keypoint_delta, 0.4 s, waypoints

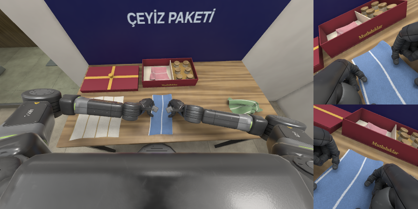R 77 590 284, -32 95 -2, -3 2 100, 32, tips 15 15 124, 15 79 125, 6 44 74, -10 40 66, -21 39 60. L -25 590 288, 32 95 -6, -11 -2 -99, 32, tips 15 -15 124, 15 -79 126, 7 -43 74, -10 -40 66, -21 -39 60. Base. Head 0 60. Camera 616, 0 87 49, 100 0 0

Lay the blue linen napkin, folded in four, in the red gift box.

R500511500t500501500i500499500m500500500r500500500l500500500 L500511500500499495501500504t500500500i500499500m500500500l500500500 B500500500 E499498
